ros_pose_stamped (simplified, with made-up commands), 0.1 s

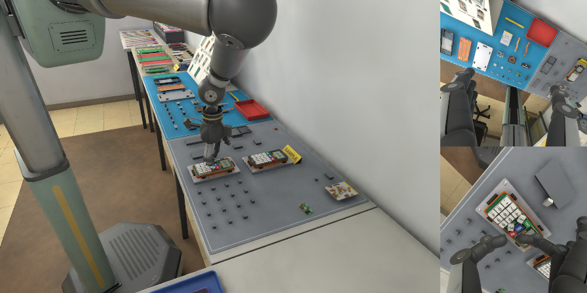R 305 -347 57, 1 0 -100, 84 54 0, 16, tips 0 -19 129, 23 101 130, 0 14 130, -23 98 133. L 595 52 429, 0 0 -100, 0 -100 0, 126, tips 0 76 145, 23 -74 147, 0 -74 147, -23 -74 147. Base. Camera -113 -866 557, 54 63 -56, 76 -65 0
right_pose: {position: {x: 0.3046, y: -0.3467, z: 0.0567}, orientation: {x: 0.479, y: 0.878, z: -0.001, w: 0.004}}
right_gripper: {position: 0.0161}
right_thumb: {thumb_x: 0.0000, thumb_y: -0.0194, thumb_z: 0.1291}
right_index: {index_x: 0.0230, index_y: 0.1012, index_z: 0.1297}
right_middle: {middle_x: 0.0000, middle_y: 0.0144, middle_z: 0.1305}
right_ring: {ring_x: -0.0230, ring_y: 0.0978, ring_z: 0.1334}
left_pose: {position: {x: 0.5952, y: 0.0517, z: 0.4294}, orientation: {x: -1.000, y: 0.000, z: 0.001, w: 0.001}}
left_gripper: {position: 0.1261}
left_thumb: {thumb_x: 0.0000, thumb_y: 0.0757, thumb_z: 0.1449}
left_index: {index_x: 0.0230, index_y: -0.0740, index_z: 0.1466}
left_middle: {middle_x: 0.0000, middle_y: -0.0740, middle_z: 0.1466}
left_ring: {ring_x: -0.0230, ring_y: -0.0740, ring_z: 0.1466}
base: {forward: 0.0000, left: 0.0000, turn_left: 0.000}

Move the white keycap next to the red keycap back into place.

right_pose: {position: {x: 0.3028, y: -0.3478, z: 0.0568}, orientation: {x: 0.506, y: 0.863, z: 0.004, w: 0.004}}
right_gripper: {position: 0.0153}
right_thumb: {thumb_x: 0.0000, thumb_y: -0.0173, thumb_z: 0.1289}
right_index: {index_x: 0.0230, index_y: 0.1022, index_z: 0.1297}
right_middle: {middle_x: 0.0000, middle_y: 0.0158, middle_z: 0.1309}
right_ring: {ring_x: -0.0230, ring_y: 0.1015, ring_z: 0.1294}
left_pose: {position: {x: 0.5953, y: 0.0517, z: 0.4293}, orientation: {x: -1.000, y: 0.000, z: 0.000, w: 0.000}}
base: {forward: -0.0001, left: 0.0001, turn_left: 0.000}
